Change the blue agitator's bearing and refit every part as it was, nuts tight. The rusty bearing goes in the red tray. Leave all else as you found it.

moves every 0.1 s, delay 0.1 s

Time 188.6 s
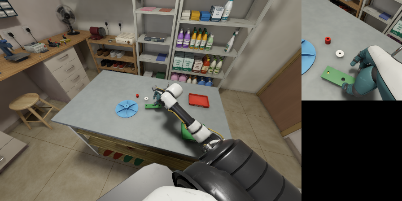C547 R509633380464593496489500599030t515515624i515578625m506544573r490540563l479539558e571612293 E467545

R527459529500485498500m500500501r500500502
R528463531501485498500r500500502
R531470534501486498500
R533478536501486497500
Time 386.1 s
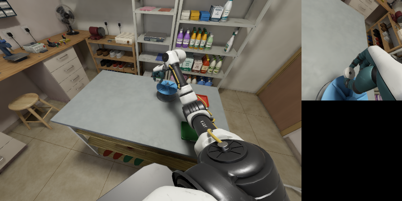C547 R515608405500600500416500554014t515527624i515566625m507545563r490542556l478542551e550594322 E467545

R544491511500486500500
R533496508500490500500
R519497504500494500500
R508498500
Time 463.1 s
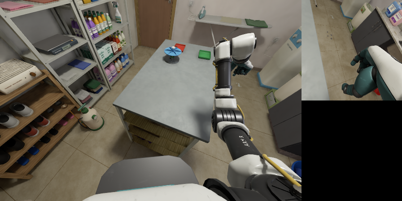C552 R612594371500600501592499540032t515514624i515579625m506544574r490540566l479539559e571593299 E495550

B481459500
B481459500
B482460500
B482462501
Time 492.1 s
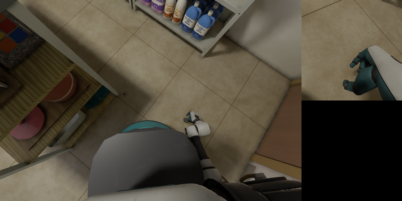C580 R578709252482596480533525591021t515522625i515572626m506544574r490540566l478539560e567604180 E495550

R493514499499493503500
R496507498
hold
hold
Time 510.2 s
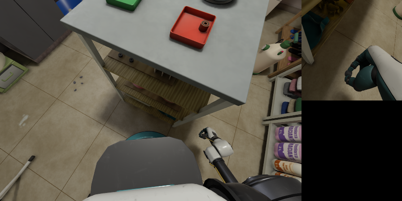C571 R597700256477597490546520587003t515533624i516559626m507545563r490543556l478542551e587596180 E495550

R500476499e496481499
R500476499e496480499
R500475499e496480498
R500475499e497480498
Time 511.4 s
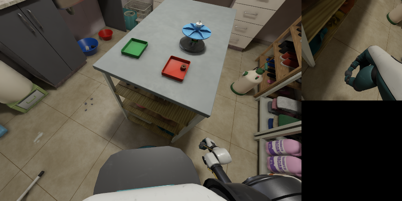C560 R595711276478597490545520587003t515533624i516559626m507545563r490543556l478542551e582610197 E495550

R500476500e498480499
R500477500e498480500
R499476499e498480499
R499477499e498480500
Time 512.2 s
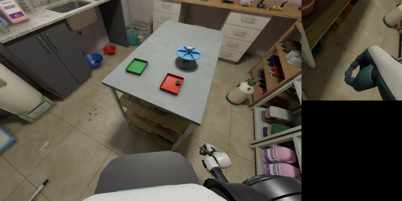C555 R594715285478597490545520587003t515533624i516559626m507545563r490543556l478542551e579615206 E495550

R500476499e499479500
R500476499499500500500e499478500
R499475499e499478500
R499476500e499478500
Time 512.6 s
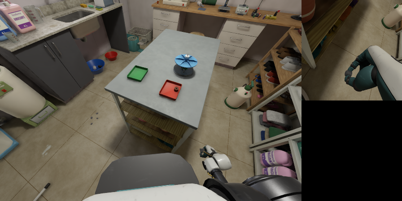C554 R594716288478597489545520587003t515533624i516559626m507545563r490543556l478542551e579616209 E495550

R499476500e499478500
R499477500e499479501
R499477500e499479501
R500480499e498480502
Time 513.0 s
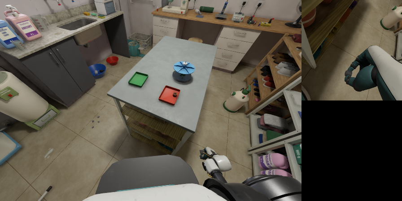C552 R594717291478597489545521587003t515533624i516559626m507545563r490543556l478542551e578617212 E495550

R500483500e496481504
R499487500e497486504
R499490501e498491502
R499494500499500499500e500496500
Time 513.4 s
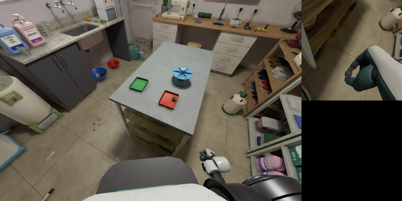C551 R594719292478597489545521587003t515533624i516559626m507545563r490543556l478542551e577619215 E495550

Ri502486495
hold
hold
R504491506501501500500
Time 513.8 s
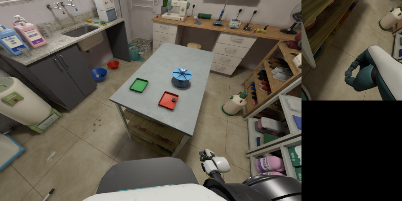C551 R593720292478597488545521587003t515533624i516558626m507545563r490543556l478542551e576619215 E495550

R510484513501502499500
R517474523501503498500
R521467529500504498500
R524462533501504497500
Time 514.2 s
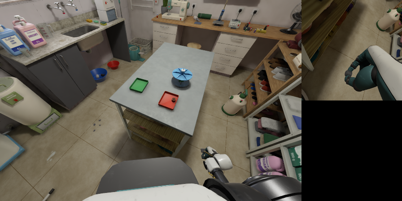C551 R597714297479597490548519586003t515533624i516558626m507545563r490543556l478542551e580618216 E495550

R525460534501504497500
R525460534501504497500
R524461535501505497500
R525460535501505497500
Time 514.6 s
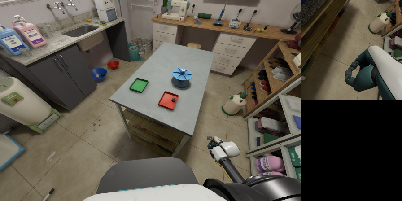C551 R607700310482598492553517583003t515533624i516558626m507545563r490543556l478542551e590613222 E495550

R524460534501505497500
R521458535501504497500
R516457535502504497500
R512454535502503497500
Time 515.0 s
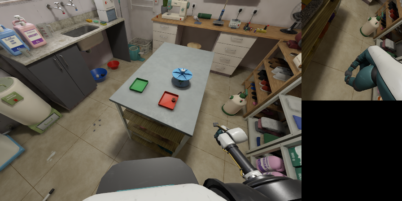C551 R617684324485599495559513579003t515533624i516558626m507545563r490543556l478542551e598608230 E495550

R506454533
R499452533502498498500
R493452533502496498500
R488452531503495498500
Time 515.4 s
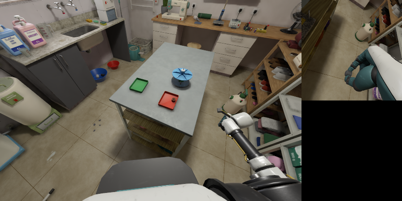C551 R620666338488599497561509579003t515533624i516558626m507545563r490543556l478542551e602604239 E495550

R484453530503495498500
R482452529503495498500
R480453528502495498500
R477455528502495498500
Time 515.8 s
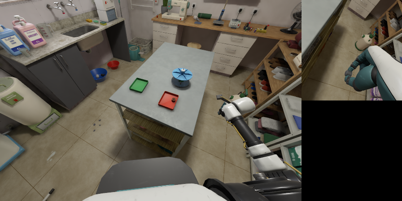C551 R615647350491600501556504583003t515533624i516558626m507545563r490543556l478542551e603603248 E495550

R473456528502495498500
R469462527502493499500
R463468526502489501500
R458477523502485502500
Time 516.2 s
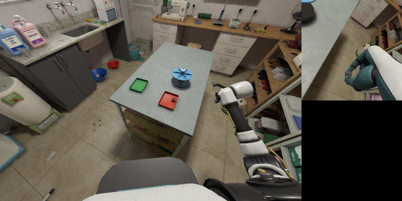C551 R605630362493600503549501587003t515533624i516558626m507545563r490543556l478542551e595606261 E495550

R456483520502483503500
R456488516501482503500
R457491515501482503500
R465494511501486503500
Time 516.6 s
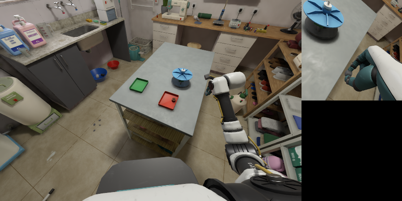C551 R588623370489599503528500596003t515533624i516558626m507545563r490543556l478542551e584610272 E495550

R475496508501490502500
R487497503
hold
hold
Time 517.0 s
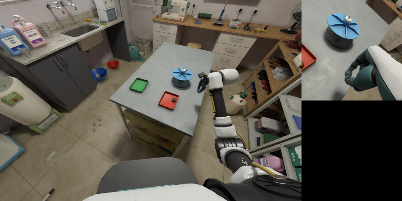C551 R578622374486599502513500599003t515533624i516558626m507545563r490543556l478542551e577611277 E495550

Rt501512496
hold
hold
hold
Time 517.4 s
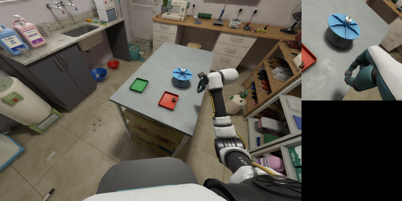C551 R577622374486599502513500599003t515533624i516558626m507545563r490543556l478542551e577611277 E495550

R498498499
hold
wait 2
E492499
E468495
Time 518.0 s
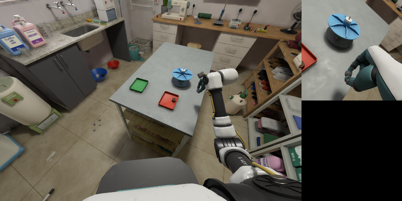C551 R577622374486599502514500599004t515533624i516558626m507545563r490543556l478542551e577611277 E495550

E435490
E406486
E394484
E403485
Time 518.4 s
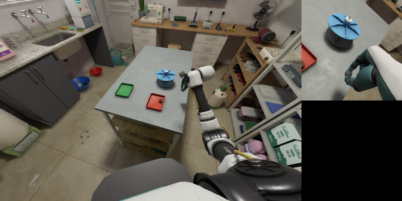C549 R544623387486599499492500600004t515533624i516558626m507545563r490543556l478542551e564611292 E483548

E432490
hold
hold
hold
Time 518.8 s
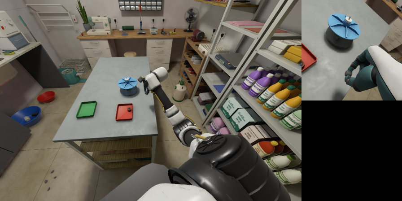C546 R489624392487599494459500591004t515533624i516558626m507545563r490543556l478542551e539613310 E463545

hold
hold
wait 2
B500498505
B500495515
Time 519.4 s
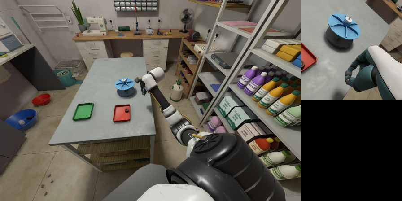C546 R486624392487599494458500591004t515533624i516558626m507545563r490543556l478542551e538613310 E462545

B501490529
B502485543
B502480555
B503477564
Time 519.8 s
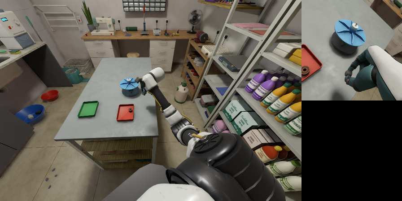C546 R487624392487599494458500591004t515533624i516558626m507545563r490543556l478542551e539613311 E462545

B503475571
B504474575
B504475575
B504476572
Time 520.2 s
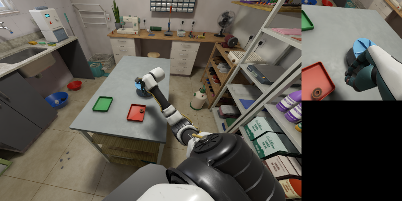C546 R486624392487599494458500591004t515533624i516558626m507545563r490543556l478542551e538613311 E462545

B503477568
B502479561
B502483549
B501487538
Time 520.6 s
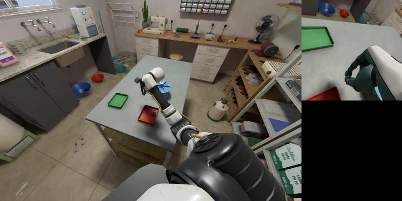C546 R486624391487599494458500591004t515533624i516558626m507545563r490543556l478542551e538613310 E462545

B501492524
hold
hold
hold
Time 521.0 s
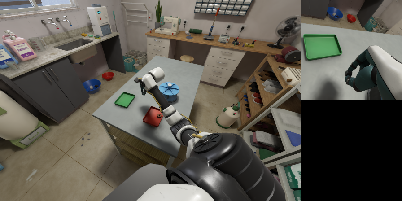C546 R486624391487599494458500591004t515533624i516558626m507545563r490543556l478542551e537613310 E462545

hold
hold
hold
hold
